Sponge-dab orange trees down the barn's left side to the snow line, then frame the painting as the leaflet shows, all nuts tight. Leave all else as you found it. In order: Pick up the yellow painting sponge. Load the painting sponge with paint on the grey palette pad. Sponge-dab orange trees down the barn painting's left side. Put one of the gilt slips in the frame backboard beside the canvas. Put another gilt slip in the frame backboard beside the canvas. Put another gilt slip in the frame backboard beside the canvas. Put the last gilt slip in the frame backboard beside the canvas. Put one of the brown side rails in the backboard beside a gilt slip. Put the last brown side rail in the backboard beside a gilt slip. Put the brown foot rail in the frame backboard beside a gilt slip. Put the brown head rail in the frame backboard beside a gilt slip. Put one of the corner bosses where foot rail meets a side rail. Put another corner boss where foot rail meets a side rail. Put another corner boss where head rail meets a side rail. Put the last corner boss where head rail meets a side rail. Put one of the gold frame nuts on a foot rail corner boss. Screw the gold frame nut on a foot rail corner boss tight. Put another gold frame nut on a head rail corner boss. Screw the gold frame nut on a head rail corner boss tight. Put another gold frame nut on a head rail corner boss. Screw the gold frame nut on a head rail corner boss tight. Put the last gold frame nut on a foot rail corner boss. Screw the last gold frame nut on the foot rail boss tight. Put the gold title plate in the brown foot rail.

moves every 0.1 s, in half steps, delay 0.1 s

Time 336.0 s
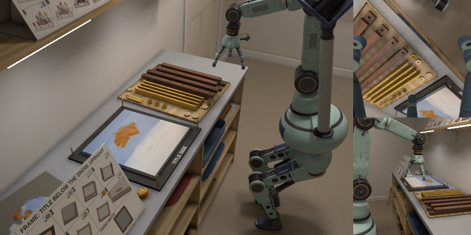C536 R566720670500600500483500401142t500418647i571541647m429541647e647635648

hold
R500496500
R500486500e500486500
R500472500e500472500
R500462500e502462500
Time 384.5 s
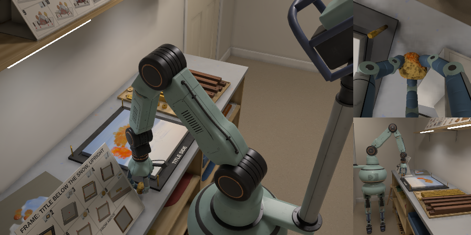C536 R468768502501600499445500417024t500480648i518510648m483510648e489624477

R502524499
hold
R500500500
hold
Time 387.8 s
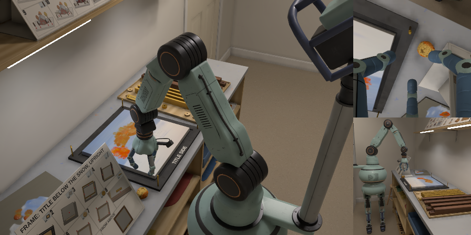C536 R472748511500600500445500416058t500463647i532519647m468519647e502614473

R515498489t500512500i489494500m511493500
R524498482t500512500i489494500m511493500
R518498487500498500500t500512500i489494500m511493500
Rt500503499i496498498m504498498
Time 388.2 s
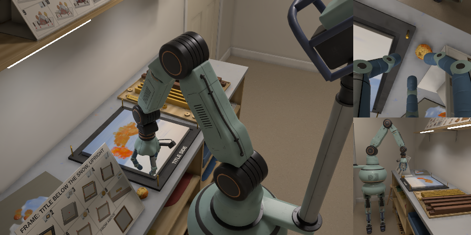C536 R475748509500600500445500416038t500474647i523514647m477513647e504612472

R500500500t500511496i486492494m514492494
Rt500503499i497498498m504498498
Rt500510496i488493494m513493494
Rt500499502i502501503m497502503
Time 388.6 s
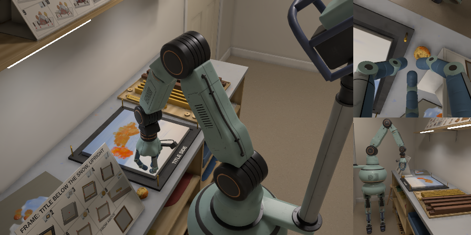C536 R475748508500600500446500416014t500484644i513508643m488507644e504612472

Rt500504499i495497499m505497498
Rt500496503i505503504m494503504
R500508500t500503499i496498498m504497498
R500526500t500497502i505502503m495503503
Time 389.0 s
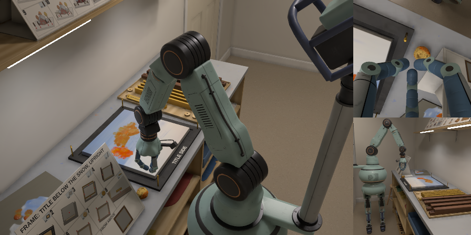C536 R475748508500600500446500416009t500486645i510506644m490506644e504612472

R498548501i504502502
R498570501
R500576500
R500562500
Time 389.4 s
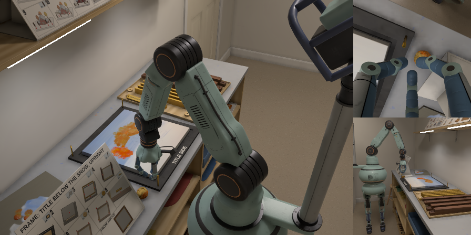C536 R475758508500600500446500416016t500483646i514508646m486508646e498618477

R503542498
R510518494
R520504491
R531500490
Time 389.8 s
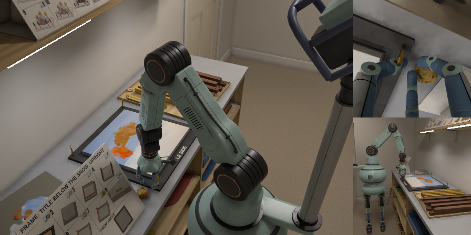C536 R476768508500600500446500416018t500483647i515508646m485508647e493624482

R540500489
R543500487
R537500488497502499500
R521500493
